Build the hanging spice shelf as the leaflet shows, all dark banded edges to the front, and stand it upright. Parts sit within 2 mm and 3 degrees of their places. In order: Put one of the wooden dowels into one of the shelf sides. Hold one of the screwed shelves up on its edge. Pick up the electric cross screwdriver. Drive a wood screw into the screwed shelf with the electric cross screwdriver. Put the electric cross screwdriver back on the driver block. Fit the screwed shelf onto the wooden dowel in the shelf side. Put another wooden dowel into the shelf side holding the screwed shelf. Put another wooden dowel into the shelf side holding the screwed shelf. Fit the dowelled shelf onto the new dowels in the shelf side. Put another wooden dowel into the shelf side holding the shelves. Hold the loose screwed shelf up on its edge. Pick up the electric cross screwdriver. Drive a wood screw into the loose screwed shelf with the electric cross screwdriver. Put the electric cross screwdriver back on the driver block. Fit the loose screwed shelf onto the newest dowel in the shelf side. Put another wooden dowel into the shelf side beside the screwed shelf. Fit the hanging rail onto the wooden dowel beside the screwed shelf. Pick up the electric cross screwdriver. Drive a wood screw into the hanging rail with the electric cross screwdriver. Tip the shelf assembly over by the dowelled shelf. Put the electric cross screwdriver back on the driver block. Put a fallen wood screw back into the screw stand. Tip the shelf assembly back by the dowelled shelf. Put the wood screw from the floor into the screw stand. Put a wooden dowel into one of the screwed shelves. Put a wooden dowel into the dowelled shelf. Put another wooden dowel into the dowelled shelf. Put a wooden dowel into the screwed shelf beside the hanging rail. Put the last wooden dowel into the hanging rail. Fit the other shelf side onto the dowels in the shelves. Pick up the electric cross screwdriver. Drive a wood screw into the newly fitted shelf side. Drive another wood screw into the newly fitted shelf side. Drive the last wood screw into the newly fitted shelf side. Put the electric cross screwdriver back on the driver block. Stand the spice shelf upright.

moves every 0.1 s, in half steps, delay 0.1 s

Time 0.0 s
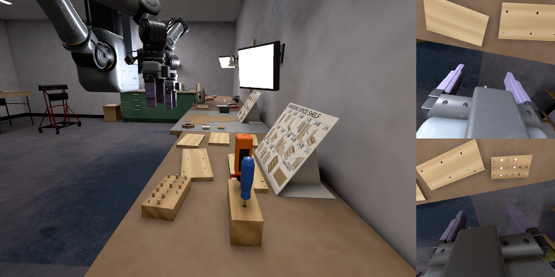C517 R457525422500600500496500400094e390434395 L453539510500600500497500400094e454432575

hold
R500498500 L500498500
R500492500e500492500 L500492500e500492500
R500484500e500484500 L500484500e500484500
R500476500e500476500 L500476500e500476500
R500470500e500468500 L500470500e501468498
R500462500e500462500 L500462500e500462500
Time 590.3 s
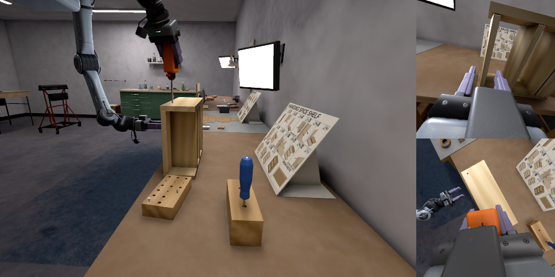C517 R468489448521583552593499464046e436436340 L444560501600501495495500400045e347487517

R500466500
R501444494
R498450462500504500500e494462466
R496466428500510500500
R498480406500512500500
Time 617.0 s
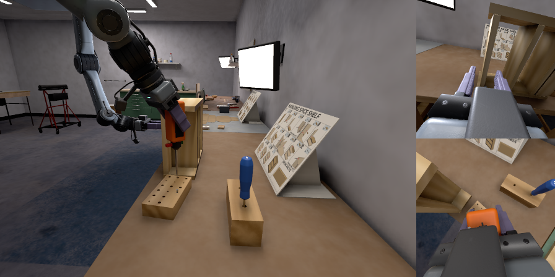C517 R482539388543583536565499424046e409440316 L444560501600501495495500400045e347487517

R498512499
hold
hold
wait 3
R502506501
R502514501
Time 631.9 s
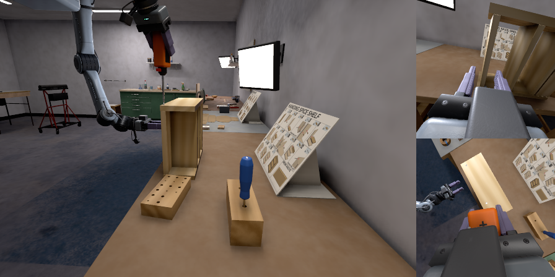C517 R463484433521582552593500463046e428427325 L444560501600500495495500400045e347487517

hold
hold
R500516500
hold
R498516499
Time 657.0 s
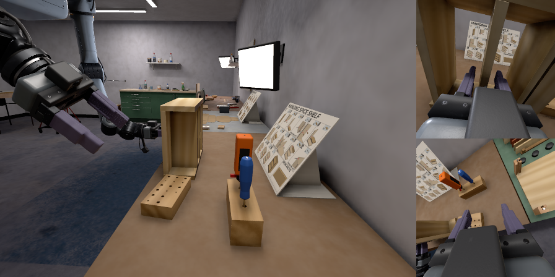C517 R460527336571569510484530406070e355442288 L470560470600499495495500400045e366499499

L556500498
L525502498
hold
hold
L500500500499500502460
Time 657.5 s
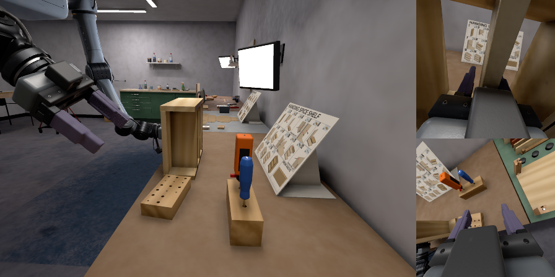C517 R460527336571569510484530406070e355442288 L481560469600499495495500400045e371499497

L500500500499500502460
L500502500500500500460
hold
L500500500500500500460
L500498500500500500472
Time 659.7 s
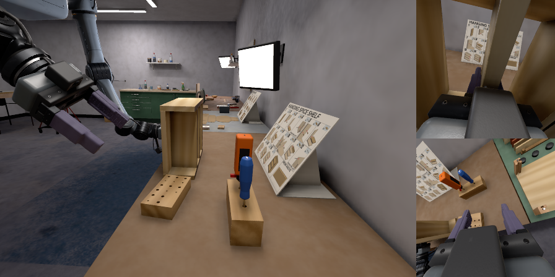C517 R460527336571569510484530406070e355442288 L480560469600499494494500400022e371499497

L502480523483500503500
L504468535472498502500
L508462544464498501500e481492551
L508456548462498502500
L507458556460500501500
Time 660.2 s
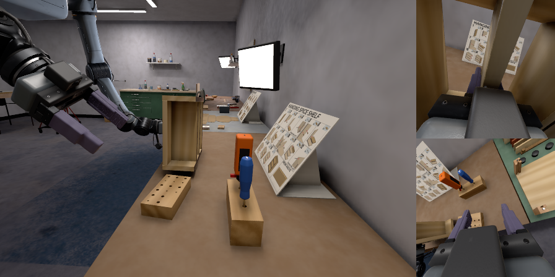C517 R459527336571569510484530406070e355442288 L480555476600500495495482402022e367498509

L505462560458500500500
L507466561458500500500
L507472561460500501500
L506478562461498499500
L506484562461498499500
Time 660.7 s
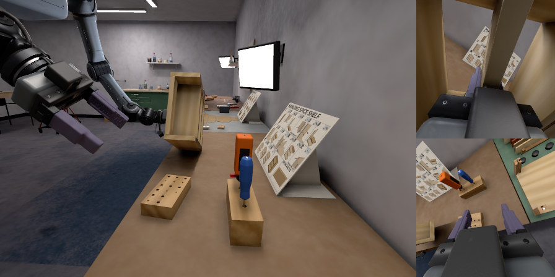C517 R459527336571569510484530406070e355442288 L481547493600500494495447415022e361494520

L508488563460500501500
L508494563460500501500
L508500563462500502500e501492516
L507504561462500502500e505494513
L507510561462498502500e506498507
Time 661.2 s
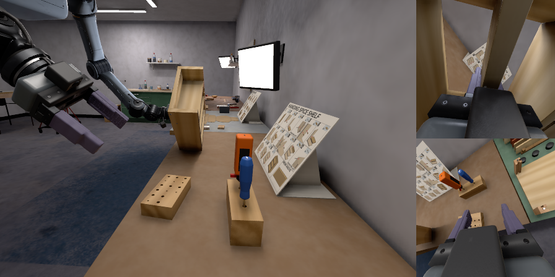C517 R459527336571569510484530406070e355442288 L482546511600500494496420440022e359492525

L505514560463498503500
L505518560464500501500
L506522558463500503500
L505524555465498504500
L506524554468498503500
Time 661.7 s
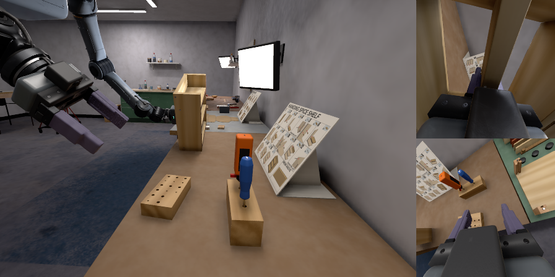C517 R459527336571569510484530406070e355442288 L483553527600500494498403475022e363493524

L508524553471498502500
L508520544477498502500
L507514532482498500500
L506504516491498500500
L506494507
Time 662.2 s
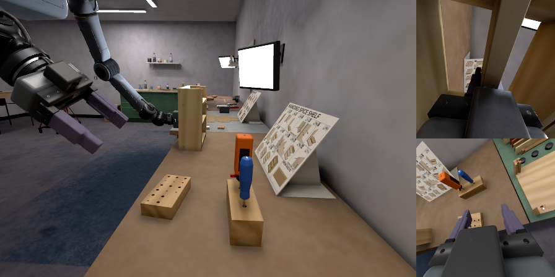C517 R459527335571569510484529406070e355442288 L483560537600500495500400500022e371493522

hold
hold
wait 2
L506492507
L507492508
hold
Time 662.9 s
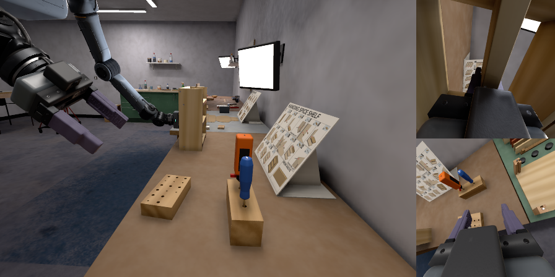C517 R459527335571569510484529406070e355442288 L484560538600501495501400500022e371493522

L505492504
hold
hold
R502500501500500500524 L503498504501500498523
hold
hold
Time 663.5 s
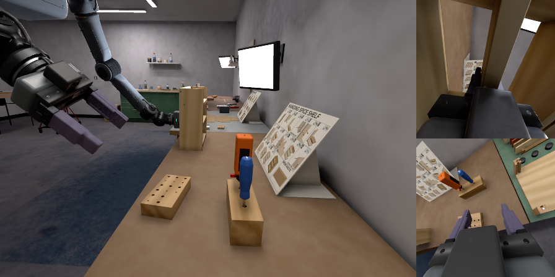C517 R459527335571570510484529406070e355442288 L484560538600500495500400500022e372493521

hold
hold
hold
hold
R502498501 L494502499
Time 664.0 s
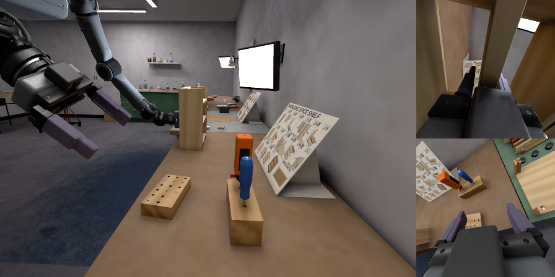C517 R460527336571570510484529406094e355442288 L485559539600500495500400500045e372493522

L467502500
L437500502
L423502504
L425500505
L428492504
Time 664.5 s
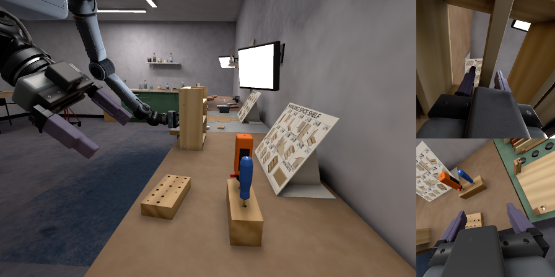C517 R460527336571570510484529406094e355442288 L471560539600500495500400500045e358492524

L426486503500500500540
L428470504500500500540e425474522
L435456503499500497540
L461468504499500497540
L487488500500500500536
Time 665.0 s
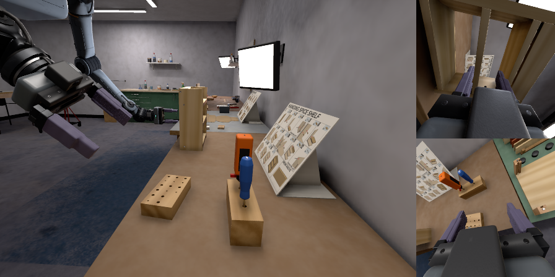C517 R460527336571570510484530406094e355442288 L452553540600500496500400500065e339486528

hold
hold
hold
hold
hold
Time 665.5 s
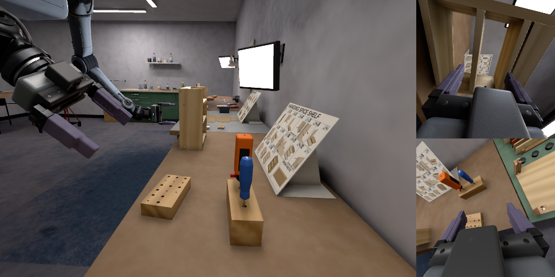C517 R460527336571569510484529406094e355442288 L452552540600500495500400500094e339486529

hold
hold
R499500502 L496502498
hold
L496502498
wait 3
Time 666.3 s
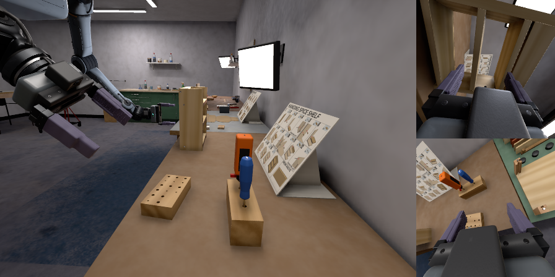C517 R460527336571569510484529406094e355442288 L451552540600500495500400500094e338486528

hold
hold
hold
hold
hold
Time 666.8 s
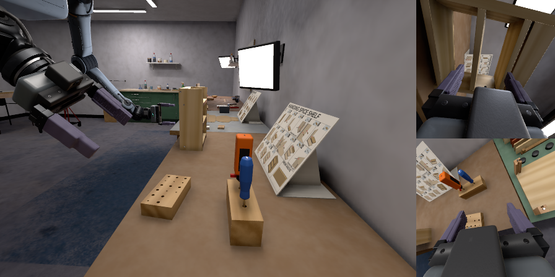C517 R460527336571569510484529406094e355442288 L451552540600500495500400500094e338486528

done
